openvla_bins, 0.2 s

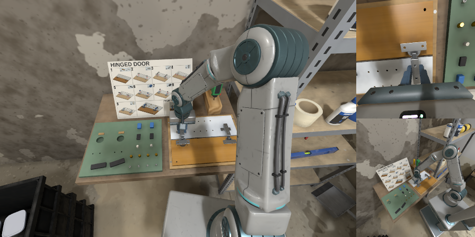R 18 57 783, 0 64 77, -100 6 -5, 19. Base. Camera 687, 0 -64 -77

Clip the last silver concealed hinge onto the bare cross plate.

128 134 134 128 127 126 0 128 128 128
